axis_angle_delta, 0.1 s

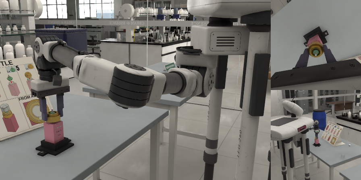R 711 28 118, 1 -1 -100, 74 67 0, 45. Base. Camera 469 915 428, -3 -97 -25, -100 3 0

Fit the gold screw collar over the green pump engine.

position: 0.1 0.2 -0.3; rotation: 0.03 0.00 -1.00 29.6; gripper: 3.9
base: 0.0 0.0 0.0
